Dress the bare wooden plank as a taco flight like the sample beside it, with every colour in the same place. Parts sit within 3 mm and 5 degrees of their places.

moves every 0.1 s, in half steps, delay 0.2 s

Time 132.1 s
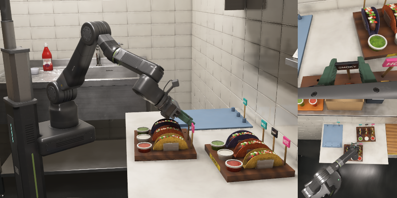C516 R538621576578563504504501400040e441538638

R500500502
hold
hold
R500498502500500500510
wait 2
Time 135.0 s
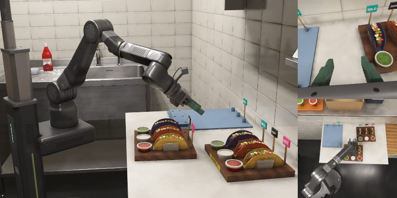C516 R552610585578563504504500400054e445536645

R574510577500498498500
R574512577
R572512574
R572510574
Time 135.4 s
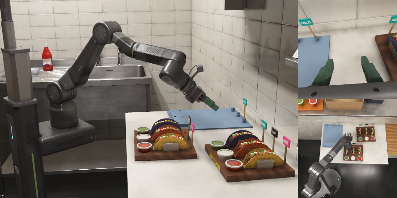C516 R569613601578562504505500400054e454540652

R572510574
R572510574500498498500
R568510570
R563510566
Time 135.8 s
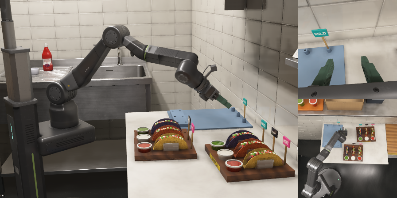C516 R585616618578562505506501400054e463546660

R553506557498500498500
R542504544
R528502530
R517500517
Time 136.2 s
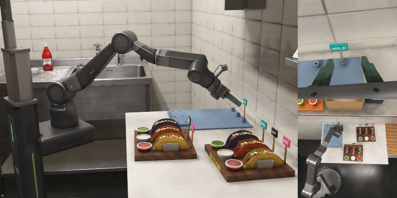C516 R598618630579562505506500400054e471552666

R505498508
hold
hold
R498498500
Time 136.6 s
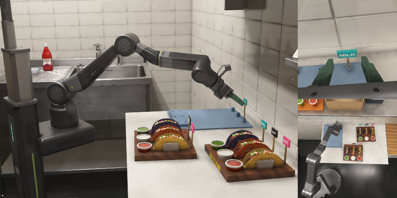C516 R600618632579561505506500400054e473554667

R500498500
R508502501
R520504502
R526506502
R526508502
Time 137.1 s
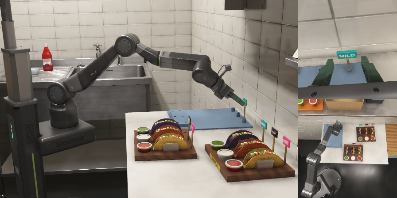C516 R602619633579561505506500400054e474557667

R520504502
R512502501
R504498500
hold
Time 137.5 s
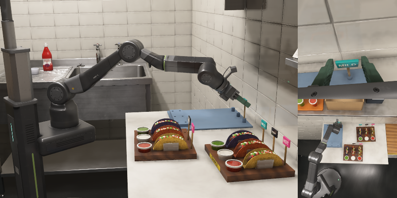C516 R608621633579561505506500400054e478563667

hold
R498496502500500500476
hold
hold
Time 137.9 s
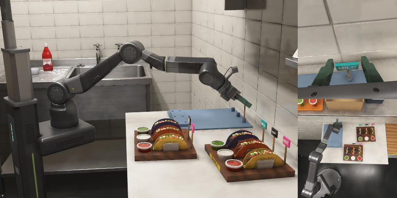C516 R608621633579562505506500400054e478563667

hold
hold
hold
hold
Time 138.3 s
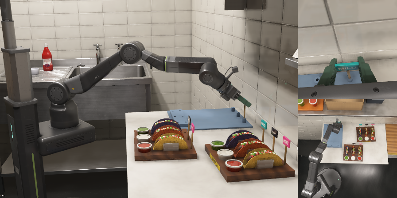C516 R608621633579562505506500400039e478564667

hold
hold
R496496500
R494496497
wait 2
R496484500500500500500
R496472500
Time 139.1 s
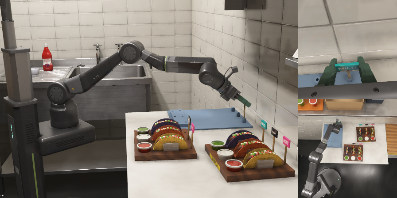C516 R608621633579561505506500400039e478563667

R496460500
R492458497
R473466488
R450476478
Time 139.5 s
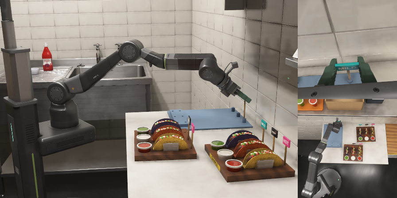C516 R608613632579561505506500400039e477561667

R427484466
R413492458
R408500454500502500500
R407502456
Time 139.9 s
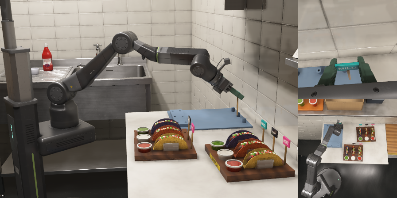C516 R593610625579561505506500400039e467548664

R407502456
R408502454
R408502454500502502500
R407504456
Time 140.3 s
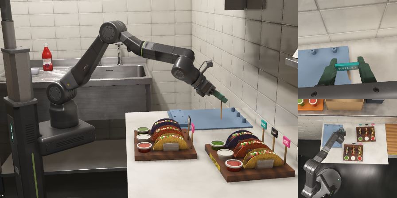C516 R573611615579561504505500400039e455537660

R409504456
R410504454
R413504456
R421506463502502500500
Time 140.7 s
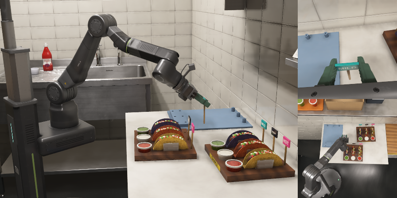C516 R554612605579561503504500400039e443530655

R434508470
R450510476
R467510485
R483512492
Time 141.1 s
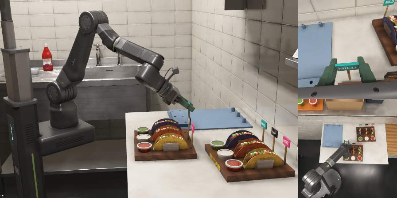C516 R539614598579561503503501400039e436527652

hold
R498502500
hold
hold
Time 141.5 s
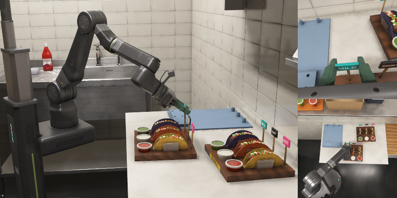C516 R537616596579561503503501400039e436527651

hold
hold
R502500504
hold
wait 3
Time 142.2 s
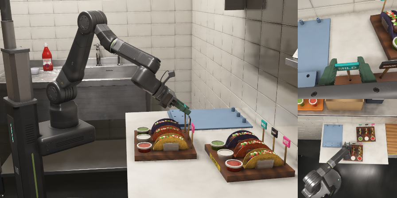C516 R537616597579561503503501400039e436527651

R498500502498500500500
R498502502
R498504502500500502500
R500508500
R502510500500500502500
R502510502500500502500
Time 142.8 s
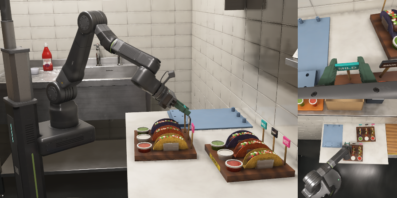C516 R537617597578562503503500400039e436528651

R500510502500500502500
R500510502500500502500
R500510502500500502500
R500508502500500502500
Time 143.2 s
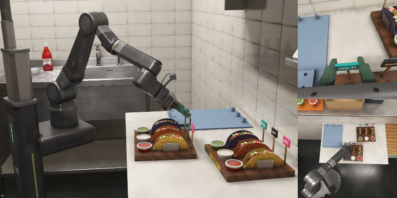C516 R537620597577563503503501400039e438529650

R500504502
hold
hold
R500498502500500500510
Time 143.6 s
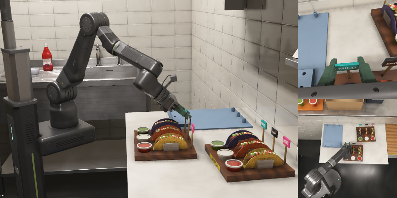C516 R538621597577564503503501400039e438529650

R500498502500500500503
R500498502500500500515
hold
hold
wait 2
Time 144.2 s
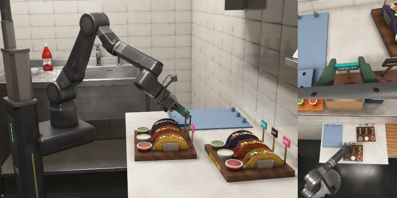C516 R538621597576564503503501400043e438529650

hold
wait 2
R484490501
R468480501498500500540
R448462500498500500540
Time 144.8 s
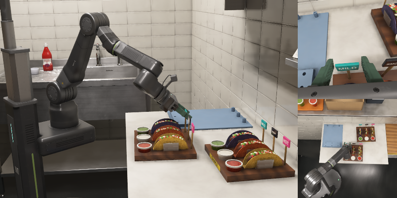C516 R537621597576564503503501400054e437528650

R432450498500500500540
R424444498500500500540
R424444500500500500535
R436450501
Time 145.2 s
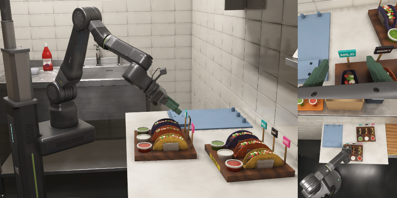C516 R523611596577564502503500400094e426521655

R450460500
R466474499
R478484502
R488492501
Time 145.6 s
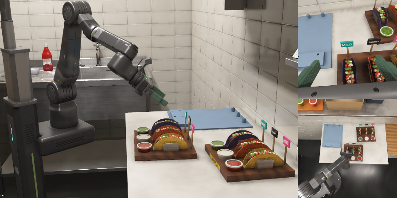C516 R511602596577564502503500400110e417516659

hold
R500498502
hold
hold
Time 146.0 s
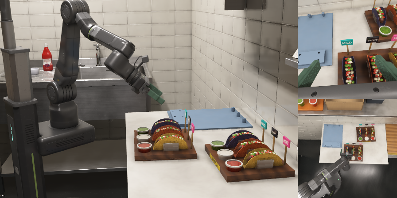C516 R510601596577564502503500400110e416516659

hold
hold
hold
hold
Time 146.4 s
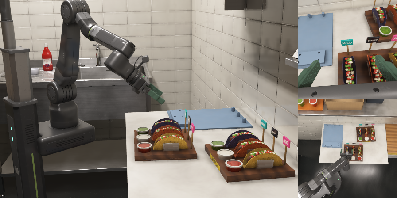C516 R510601596577564502503500400110e416516660

hold
hold
hold
hold
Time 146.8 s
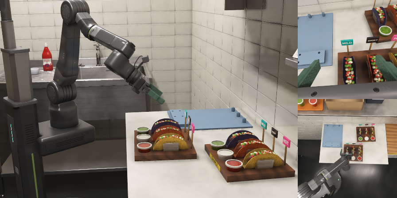C516 R510601596577564502503500400110e416516660

done
